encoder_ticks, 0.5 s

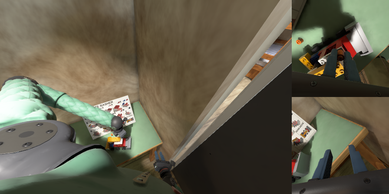R joints -15 32 -56 119 -47 -29 87, 368 43 74, 74 55 -39, 37 -81 -45, 35. L joints 59 75 -114 134 41 -61 57, 348 360 125, 0 0 -100, -30 -95 0, 14. Torso joints 903. Base. Head 25 45. Camera 129 38 915, 64 30 -71, 42 -91 0
1881,2412,1413,3407,1516,1714,3033,35,2714,2907,753,3578,2513,1352,2697,14,903,0,0,2048,2333,2560

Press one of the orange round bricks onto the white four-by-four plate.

1880,2413,1414,3407,1516,1714,3034,35,2712,2906,753,3578,2511,1351,2698,0,903,0,0,2048,2331,2560
